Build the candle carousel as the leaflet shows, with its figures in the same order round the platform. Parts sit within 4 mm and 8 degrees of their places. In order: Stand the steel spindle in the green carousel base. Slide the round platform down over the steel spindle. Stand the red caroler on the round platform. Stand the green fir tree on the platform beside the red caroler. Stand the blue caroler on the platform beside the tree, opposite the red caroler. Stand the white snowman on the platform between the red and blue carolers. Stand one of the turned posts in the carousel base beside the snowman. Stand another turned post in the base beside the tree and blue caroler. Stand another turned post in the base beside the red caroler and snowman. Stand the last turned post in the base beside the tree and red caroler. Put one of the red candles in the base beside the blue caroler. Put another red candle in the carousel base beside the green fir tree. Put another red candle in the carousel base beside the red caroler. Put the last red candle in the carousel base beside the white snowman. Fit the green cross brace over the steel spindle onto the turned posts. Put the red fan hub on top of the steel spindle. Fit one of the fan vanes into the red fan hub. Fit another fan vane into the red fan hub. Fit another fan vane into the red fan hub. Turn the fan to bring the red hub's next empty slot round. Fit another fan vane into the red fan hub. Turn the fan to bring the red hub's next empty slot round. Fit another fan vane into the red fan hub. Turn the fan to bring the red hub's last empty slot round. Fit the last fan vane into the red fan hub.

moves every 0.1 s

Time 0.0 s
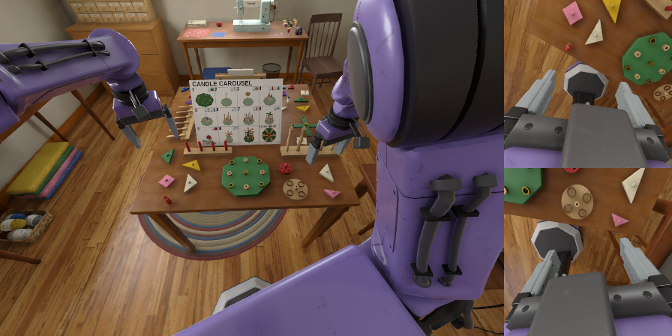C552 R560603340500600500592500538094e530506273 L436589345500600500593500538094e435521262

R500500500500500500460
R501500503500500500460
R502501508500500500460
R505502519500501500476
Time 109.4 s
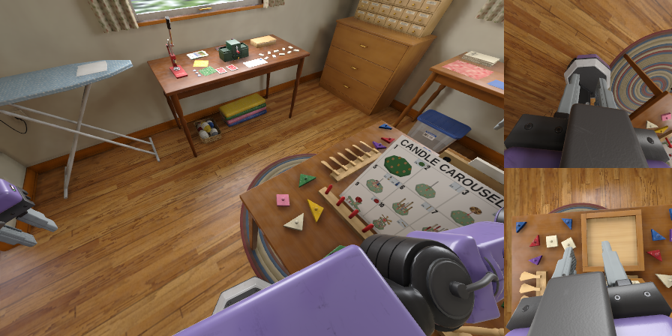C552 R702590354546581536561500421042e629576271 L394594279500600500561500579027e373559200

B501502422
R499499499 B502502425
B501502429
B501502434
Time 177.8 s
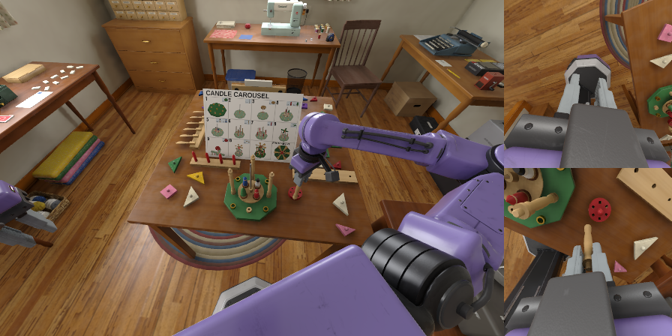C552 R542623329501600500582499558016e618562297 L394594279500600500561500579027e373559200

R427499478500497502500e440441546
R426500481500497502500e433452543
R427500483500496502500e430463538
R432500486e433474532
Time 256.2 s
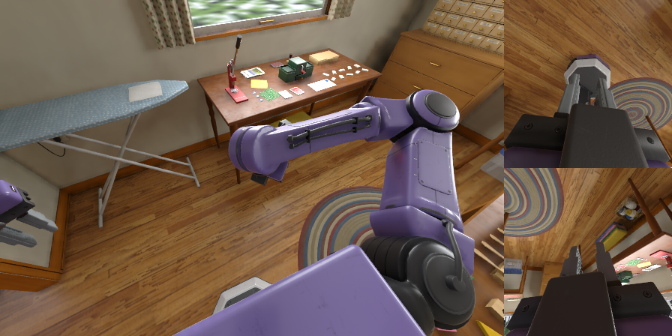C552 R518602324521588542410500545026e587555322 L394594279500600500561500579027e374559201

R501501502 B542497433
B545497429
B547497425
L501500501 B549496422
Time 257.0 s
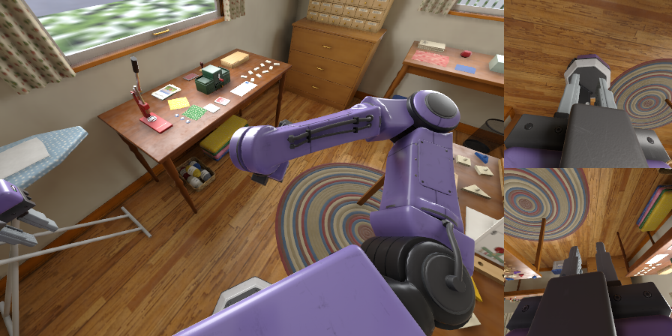C552 R518602324521588542410500545026e588555321 L394594279500600500561500579027e374559200

B555495414
B554495415
B553496417
B553496418
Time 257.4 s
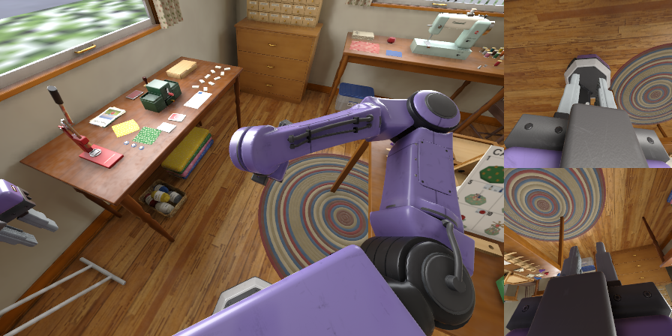C552 R518602324521588542410500545026e590555321 L394594279500600500561500579027e372558207

B552496419
B550496420
B547496424
B545496429
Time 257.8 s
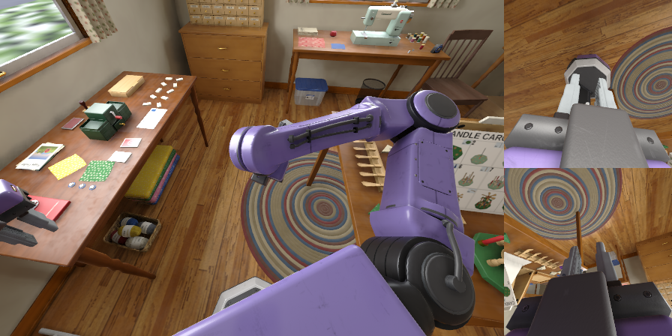C552 R518602324521588542410500545026e588555321 L394594279500600500561500579027e374558200

B543496433
B540497438
B537497444
B533498449
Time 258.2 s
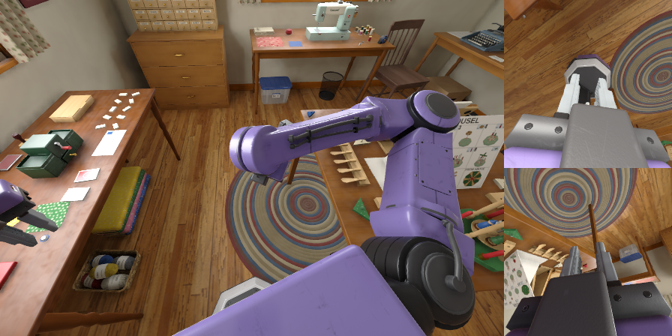C552 R518602324521588542410500545026e588555321 L394594279500600500561500579027e374558200

R500500499 B530498454
L501499498 B526498460
B522498466
B518499474
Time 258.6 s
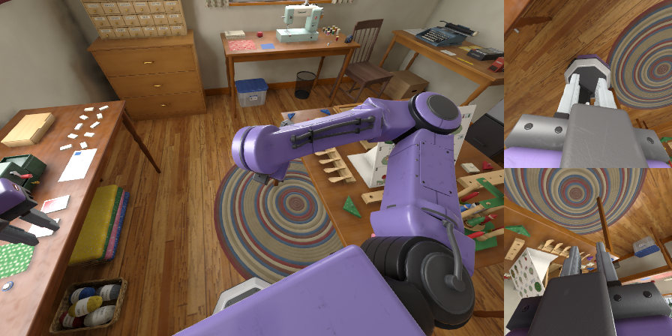C552 R521602325522588542410501545026e595556323 L397595280501600500561499579027e379558204

L510498505 B513499481
B508499486
R502500499 L503499498 B504499492
R497499497
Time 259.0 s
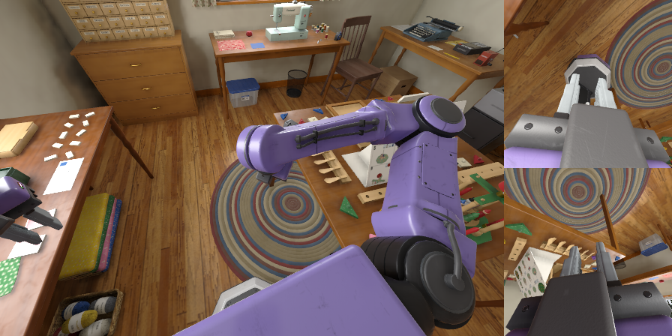C552 R521603325521588542411500545026e594557321 L397594280500600500561501579027e376557203

hold
hold
R504503503500500501500
L503500501
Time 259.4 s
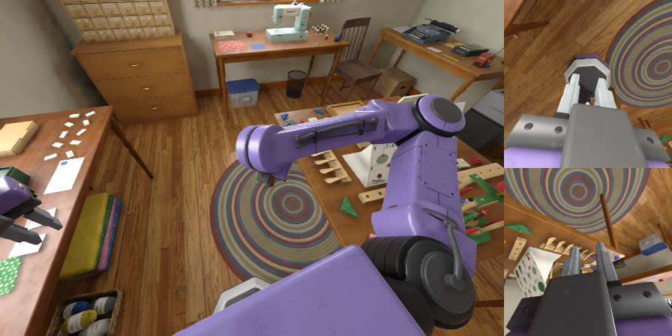C552 R521602325521588542411500545026e595557322 L398594280500600500561500579027e378558204

R501501500
hold
hold
hold
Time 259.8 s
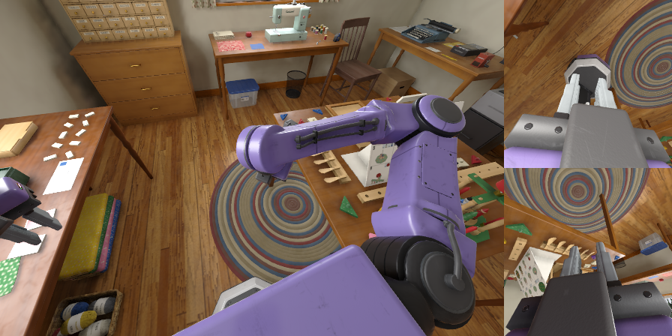C552 R521602325521588542411500545026e595557322 L398594280500600500561500579027e378558204

hold
hold
hold
B500500500
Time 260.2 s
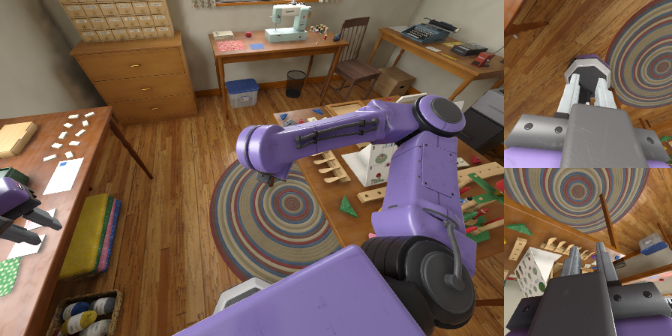C552 R521602325521588542411500545026e595557322 L398594280500600500561500579027e378558204

L501501501 B502500497
R502502501 B508500488
B516500478
L502502505 B523499470
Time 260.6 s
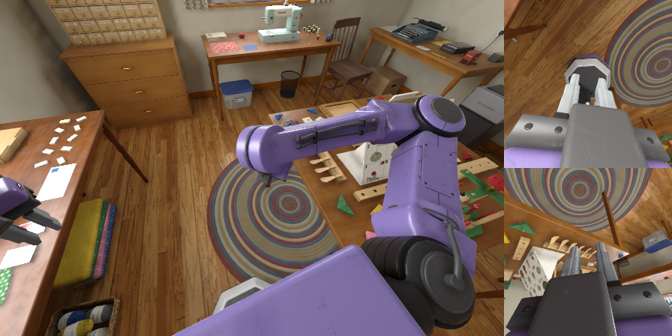C552 R521602326521588543411500545026e596557323 L398594280500600501561499579027e377558207

R502503505 B530499463
B537499455
R502502502 B542499447
B546498438
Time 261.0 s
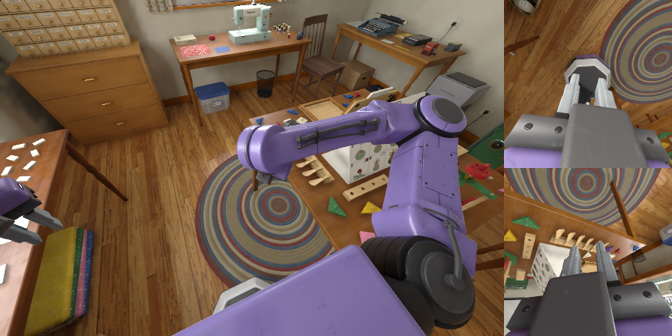C552 R522602325521588542411500545026e597557322 L398594280500600500561500579027e377558209

B550498431
L503500503 B554497427
B556497424
R501503503 B555496421
